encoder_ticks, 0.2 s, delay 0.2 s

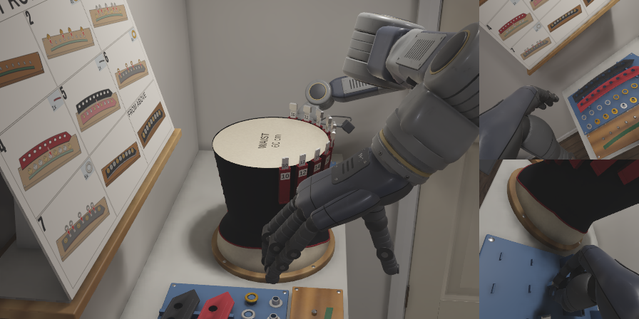R joints 69 57 -91 62 98 -55 -84, 522 -356 18, 16 -7 -99, 47 88 2, 0, tips 15 37 124, 16 56 125, 6 44 74, -10 40 65, -21 39 59. L joints -14 101 72 106 -68 -104 -86, 430 392 363, 0 0 -100, -100 0 0, 96, tips 15 12 123, 21 -106 124, 4 -106 125, -13 -107 122, -28 -104 102. Torso joints 622. Base. Camera 445 861 728, 14 -87 -46, -99 -14 -5
2828,2702,1017,2752,3165,1427,1091,0,15,37,124,16,56,125,6,44,74,-10,40,65,-21,39,59,1886,3196,2869,3258,1277,862,1067,96,15,12,123,21,-106,124,4,-106,125,-13,-107,122,-28,-104,102,622,0,0,2048

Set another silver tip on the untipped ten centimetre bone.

2833,2707,1017,2765,3162,1424,1102,0,16,47,121,17,48,123,6,44,68,-10,40,60,-20,39,55,1886,3196,2869,3259,1277,862,1067,96,15,12,123,21,-106,124,4,-106,125,-13,-107,122,-28,-104,102,622,0,0,2048
